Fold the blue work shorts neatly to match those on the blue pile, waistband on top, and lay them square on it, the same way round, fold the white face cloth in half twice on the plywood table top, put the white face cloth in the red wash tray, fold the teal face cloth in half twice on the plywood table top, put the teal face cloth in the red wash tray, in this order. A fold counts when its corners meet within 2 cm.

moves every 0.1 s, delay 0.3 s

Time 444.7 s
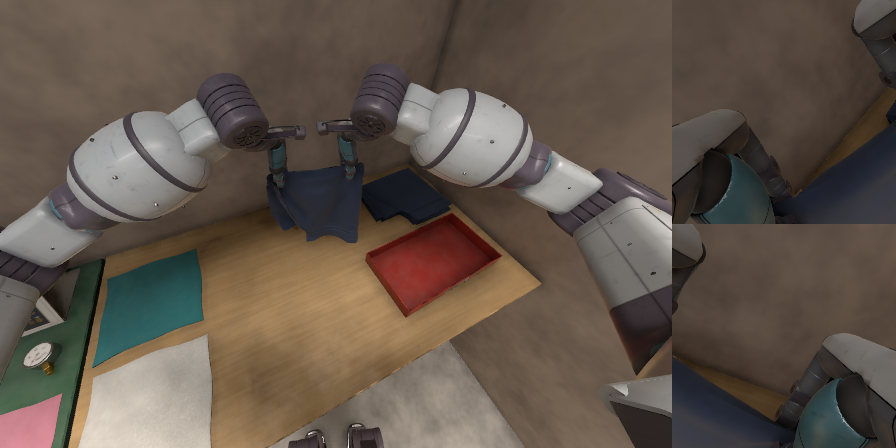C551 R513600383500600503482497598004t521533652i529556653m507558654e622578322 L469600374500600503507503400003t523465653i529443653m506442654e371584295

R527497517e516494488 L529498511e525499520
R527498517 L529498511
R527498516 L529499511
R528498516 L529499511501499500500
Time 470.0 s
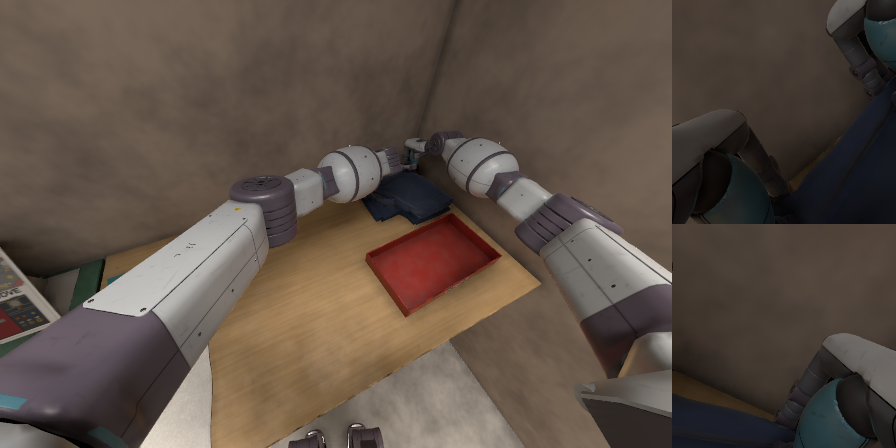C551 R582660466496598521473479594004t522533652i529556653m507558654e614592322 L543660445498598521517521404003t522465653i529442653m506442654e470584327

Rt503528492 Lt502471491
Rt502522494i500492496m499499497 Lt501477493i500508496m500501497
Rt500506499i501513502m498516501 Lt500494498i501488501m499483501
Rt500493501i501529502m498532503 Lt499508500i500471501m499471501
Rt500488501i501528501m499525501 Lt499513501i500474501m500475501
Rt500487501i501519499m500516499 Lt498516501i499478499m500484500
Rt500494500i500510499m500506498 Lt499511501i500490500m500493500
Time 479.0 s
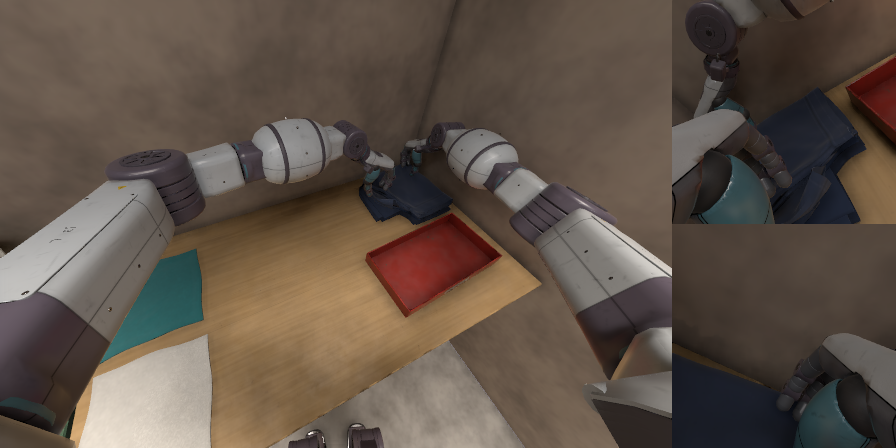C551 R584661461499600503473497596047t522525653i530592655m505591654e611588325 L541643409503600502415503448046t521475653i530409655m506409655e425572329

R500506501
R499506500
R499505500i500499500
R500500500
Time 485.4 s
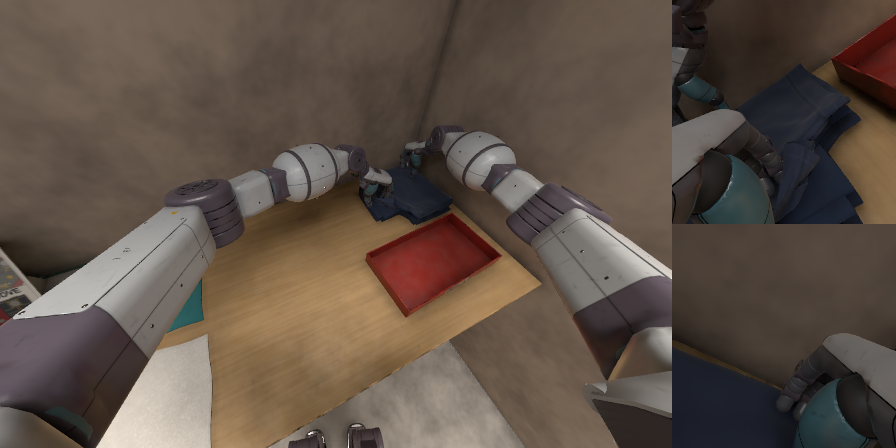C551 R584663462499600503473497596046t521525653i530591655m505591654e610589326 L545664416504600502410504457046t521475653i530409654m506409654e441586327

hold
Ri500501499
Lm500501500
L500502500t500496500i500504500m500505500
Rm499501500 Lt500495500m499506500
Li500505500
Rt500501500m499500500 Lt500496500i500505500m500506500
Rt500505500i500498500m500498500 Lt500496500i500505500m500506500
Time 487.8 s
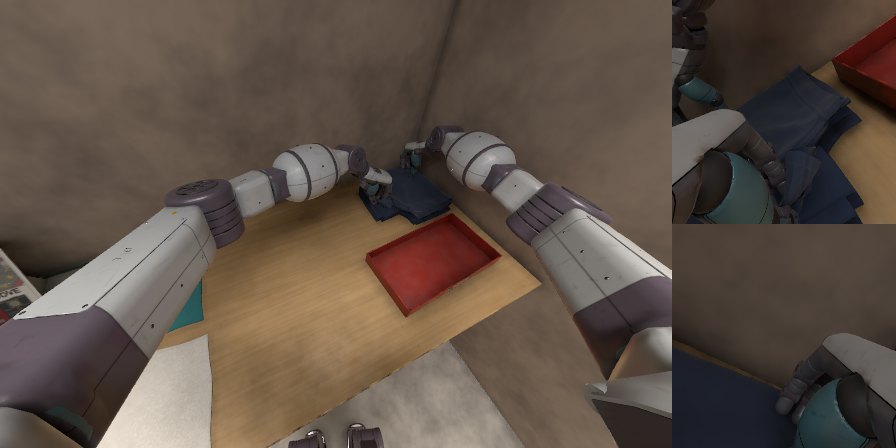C551 R584664462499600503473496596036t522530653i530587654m505586654e610589326 L545664416504600502410504457005t522453653i530423655m505433655e441586327

Lt500497499i500504499m500502499
Lt501487495i500511496m500506497
Lt502477491i499518494m500510496
Lt503471487i499521492m501512495
Lt503473487
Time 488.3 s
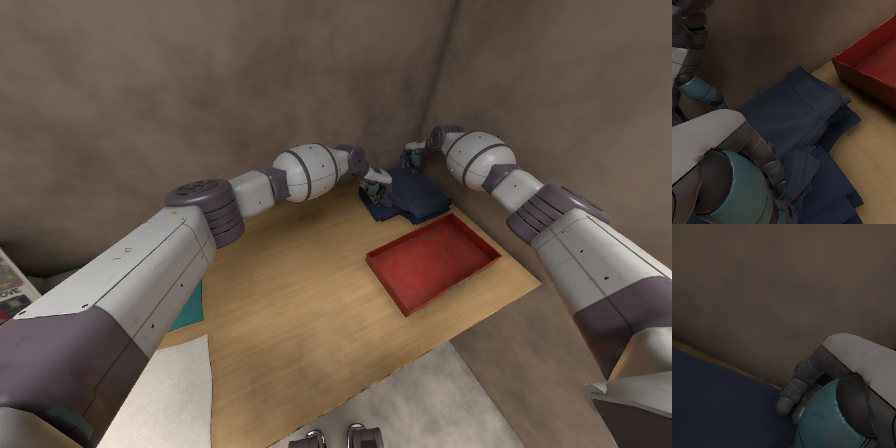C551 R584664462499600503473496596036t522530653i530587654m505586654e610589326 L545664416504600502410504457001t522448653i530422655m506432655e441586327

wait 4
L499503499
hold
L499502500
hold
hold
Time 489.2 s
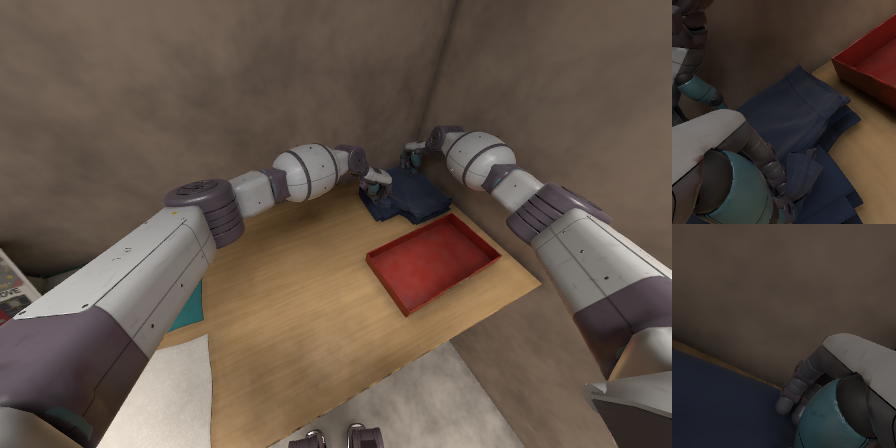C551 R584663462499600503473496596036t522530653i530587654m505586654e610589326 L545664416504600502410504457000t522445652i530426654m506433655e441586327

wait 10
L500500500
L499499499
L499497499
L499494499
L500491499
L500490499
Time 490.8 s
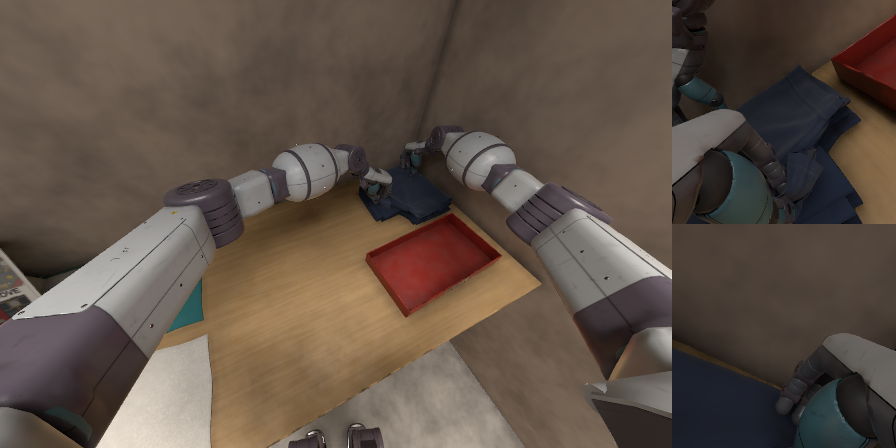C551 R584664461498600503473496596036t522530653i530587654m505586654e610589325 L545663415503600502410504457000t522445652i530426654m506433655e440586327

L500490499
L499491499
L499491500
L499492500
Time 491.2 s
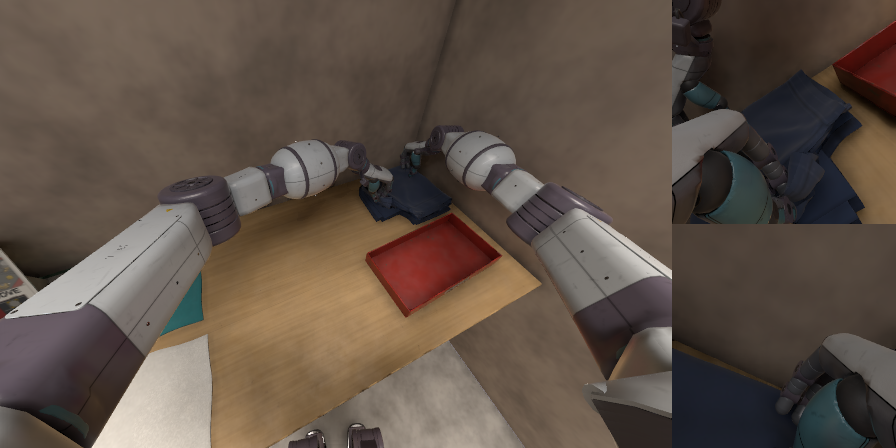C551 R584663462499600503473496596036t522530653i530587654m505586654e610589325 L545660415503600501410504457000t522445652i530426654m506433655e439585327

L500494499
L500496499
hold
hold
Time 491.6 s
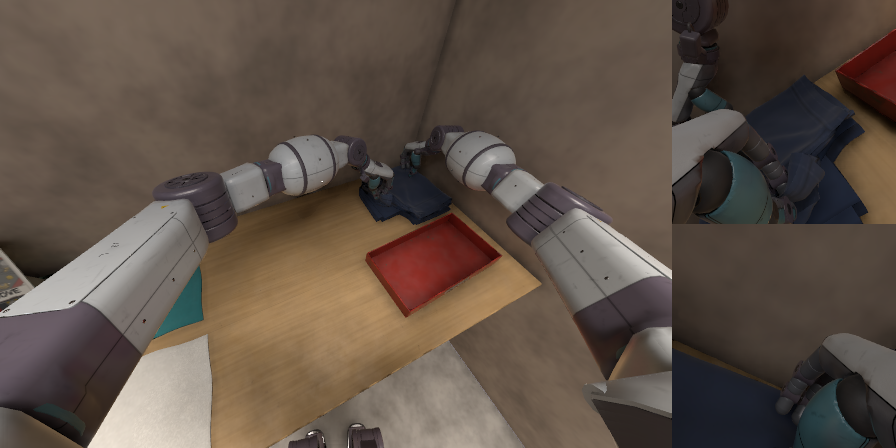C551 R584663462498600503473496596036t522530653i530587654m505586654e610589325 L544656415504600502410504457000t522445652i530426654m506433655e438583328

hold
hold
L501499501
L503497502
L505496504
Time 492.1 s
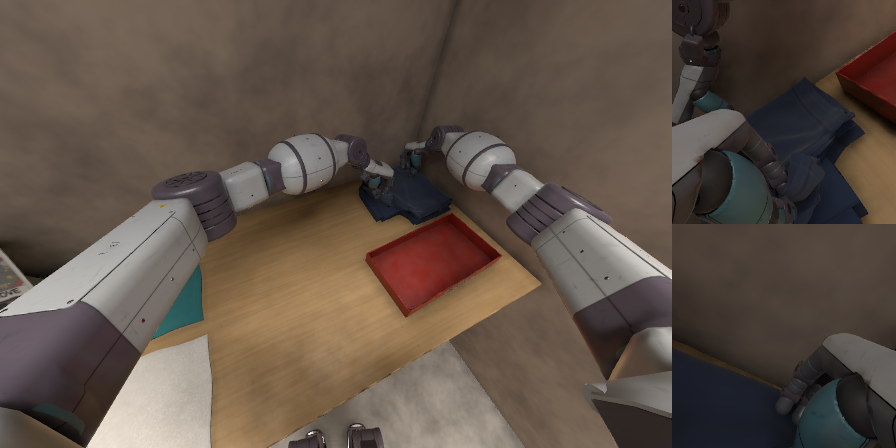C551 R584664461498600503473496596036t522530653i530587654m505586654e610589325 L544655415503600501410504457000t522445652i530426654m506433655e437582328

L507496506
L509496507500500501500
L510496508
L510498508
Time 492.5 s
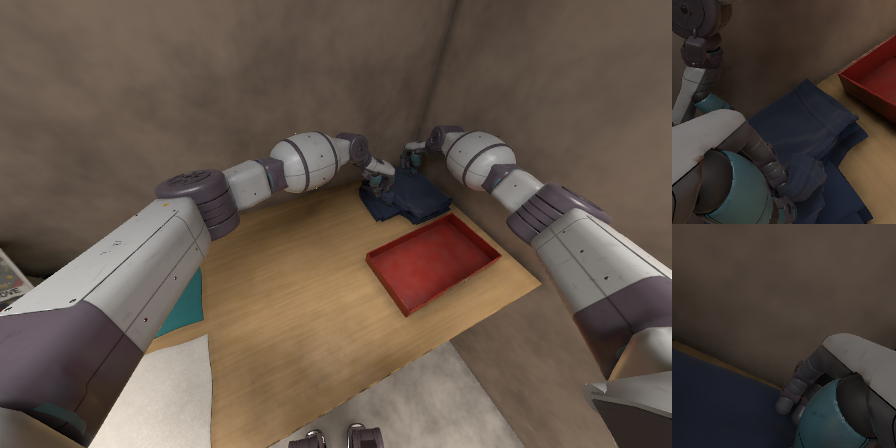C551 R584663462499600503473496596036t522530653i530587654m505586654e610589326 L546654416503600501410504457000t522445652i530427654m506433655e439582328

L510500508
L510502509500500500500
L510504509
L509506508
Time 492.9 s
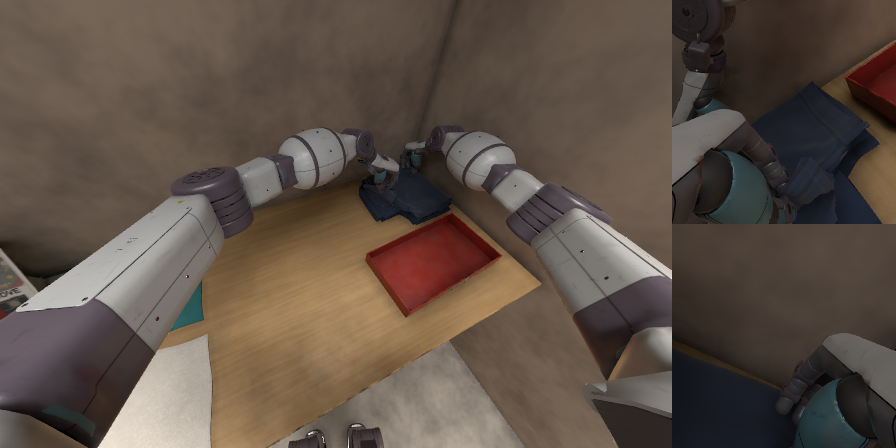C551 R584664462499600503473496596036t522530653i530587654m505586654e610589326 L550653419503600501410503457000t522445652i530427654m506433655e446581329

L509505506500500500500
L507504505
L504504504
L502503502
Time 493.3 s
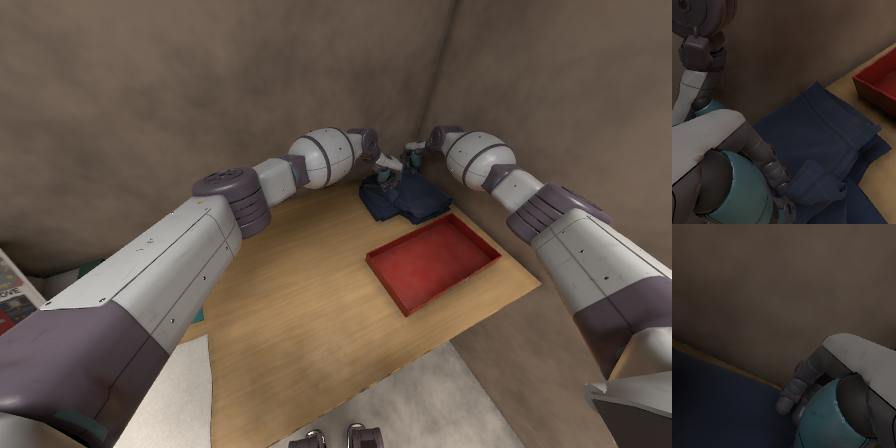C551 R584664462499600503473496596036t522530653i530587654m505586654e610589325 L554655423503600501410503457000t522445652i530427654m506433655e455581329

hold
hold
L502502501
L505504502
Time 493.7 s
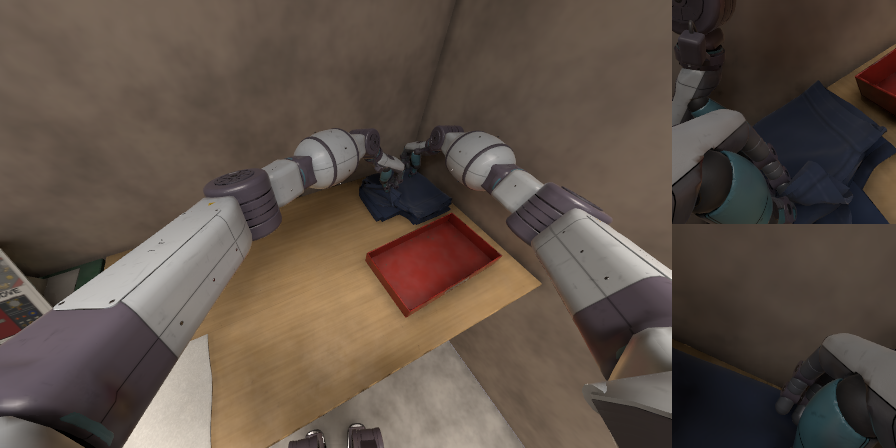C551 R584664462499600503473496596036t522530653i530587654m505586654e610589326 L556656424503600501410503457000t522445652i530427654m506433655e460582329

L507505502
L507504503501500500500
L506504503
L505504502501500499500
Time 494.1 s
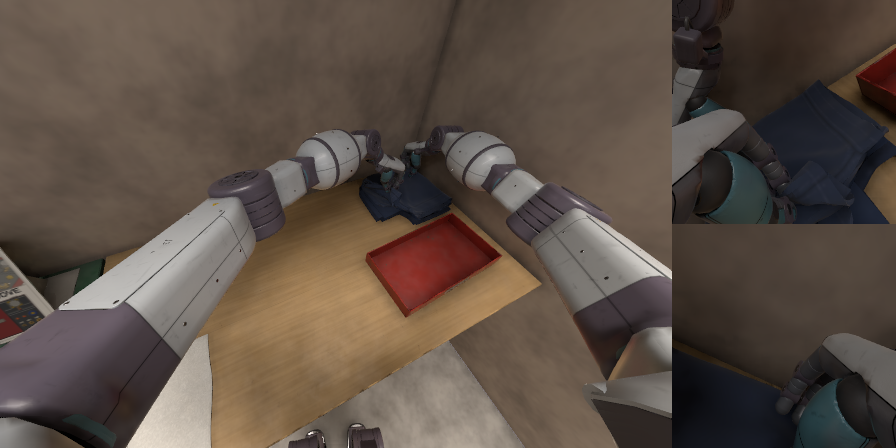C551 R584664462499600503473496596036t522530653i530587654m505586654e610589326 L557657425503600501410503457000t522445652i530427654m506433655e462582329

L504502501
hold
hold
L500501500
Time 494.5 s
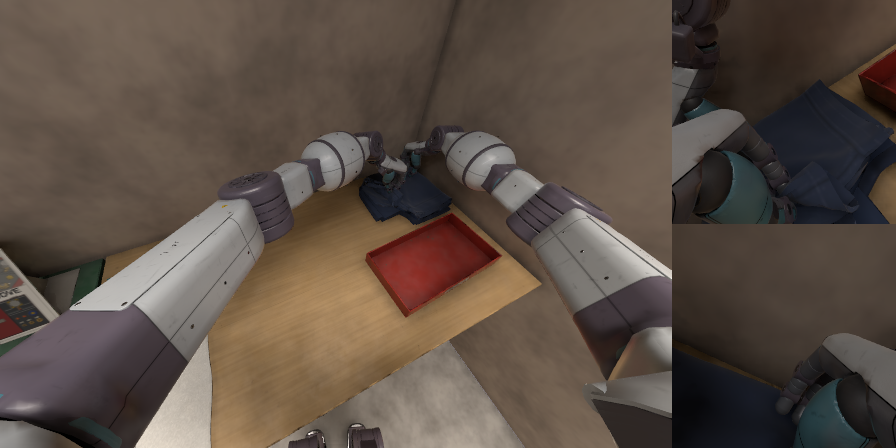C551 R584664462499600503473496596036t522530653i530587654m505586654e610589326 L559658426503600502410504457000t522445652i530427654m506433655e466582328

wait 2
Lt503477490i500516494m500508495
Lt501495497i500506498m500498498
Lt499514500i500494500m500487499
Lt499522501i500490501m500486500
Lt499523501i500488501m500485501
Lt500512501i500494501m500493501
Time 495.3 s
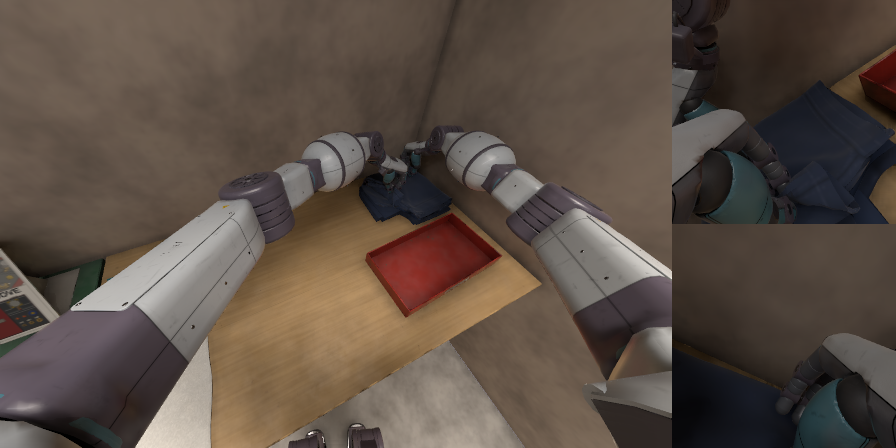C551 R584664462499600503473496596036t522530653i530587654m505586654e610589326 L559658426503600502410504457000t522446652i530427654m506432654e467583328

Li500499500m500498500
Lt500499500
Lt500499500m500501500
hold
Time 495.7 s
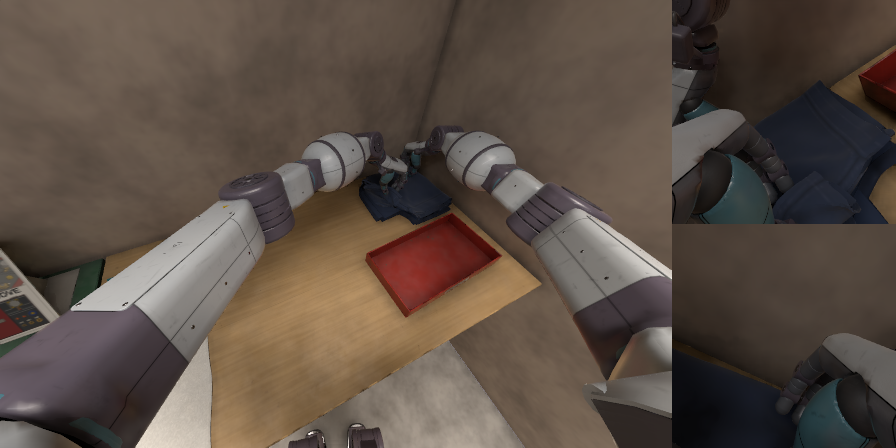C551 R584664462499600503473496596036t522530653i530587654m505586654e610589326 L559658426503600502410504457031t521468653i530416655m506416654e466583328

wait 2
L500496500e498494502
L500492500e496492503
L499487500e492492504
L498488497499500500500e490495503
L496488497
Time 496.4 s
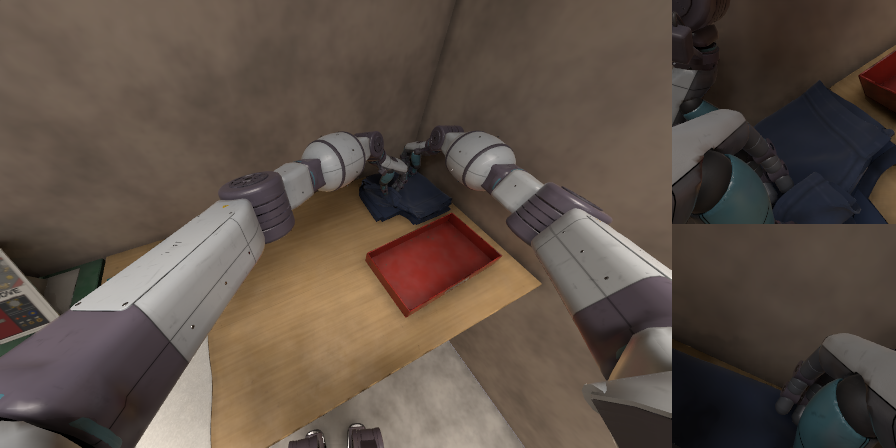C551 R584664462499600503473496596036t522530653i530587654m505586654e610589326 L559658426503600502410504457030t521468653i530417655m506417654e466582328

L494489497499499500500
L493493495499498500500
L492496494500498500500
L489497491500498500500
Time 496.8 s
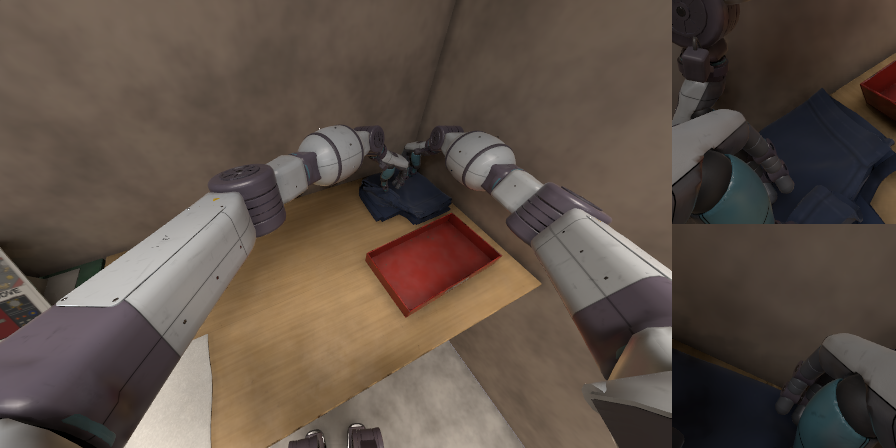C551 R584663462499600503473496596036t522530653i530587654m505586654e610589326 L559652425503600502410504457030t521468653i530417655m506417654e462579330

L487498489500497500500
L486498489500497500500
L487499489499498500500
L489500491499499500500
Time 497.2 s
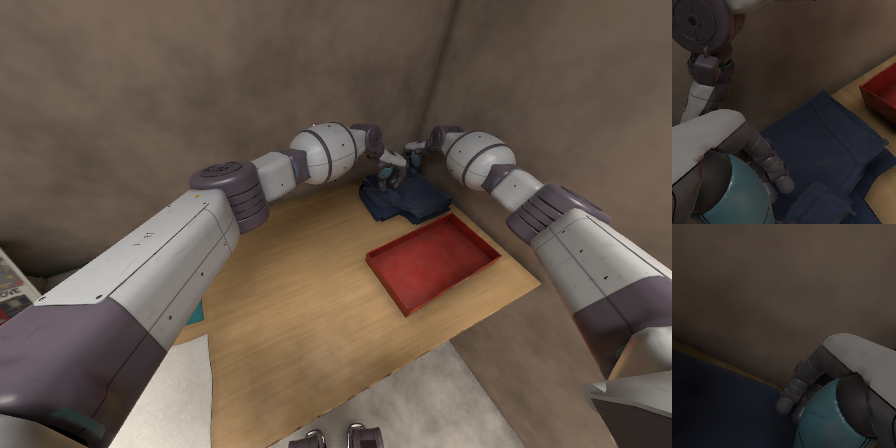C551 R584664462498600503473496596036t522530653i530587654m505586654e610589326 L555650422503600502411503454030t521468653i530417655m506417654e453578330

L492500494500499500500
L496500497
hold
L500500500499500500500
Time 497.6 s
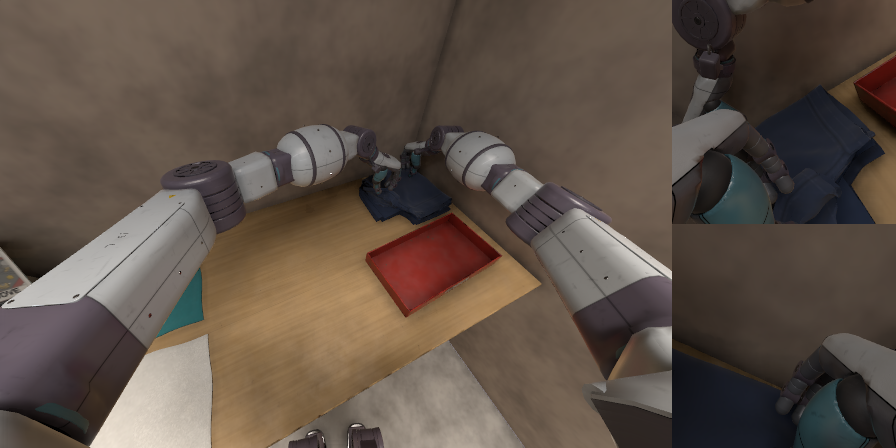C551 R584664462499600503473496596036t522530653i530587654m505586654e610589326 L550650418503600502413503451030t521468653i530417655m506417654e442578330

hold
L500501500t500502500i500498500m500498500
L494504500499501501500t500503500i500497500m500497500
L488508499498502503500
